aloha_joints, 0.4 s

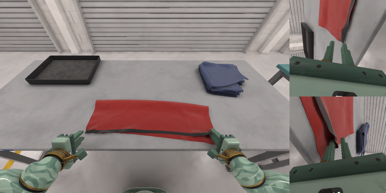R joints 17 76 -73 129 -26 -69 41, 376 -327 826, 88 0 -47, 47 0 88, 17. L joints 50 76 -106 143 -4 -84 38, 350 283 862, 81 -1 -59, -59 0 -81, 20. Torso joints 318. Base. Head 0 49. Camera 152 0 1351, 66 0 -75, 0 -100 0
[0.878, 1.326, -1.846, 2.504, -0.076, -1.468, 0.667, 0.19, 0.296, 1.326, -1.279, 2.250, -0.450, -1.197, 0.713, 0.16, 0.318, 0.000, 0.000, 0.000, -0.002, 0.850]

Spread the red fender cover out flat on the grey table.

[0.878, 1.326, -1.846, 2.504, -0.076, -1.468, 0.667, 0.19, 0.307, 1.318, -1.272, 2.240, -0.437, -1.183, 0.698, 0.16, 0.318, 0.000, 0.000, 0.000, -0.005, 0.850]
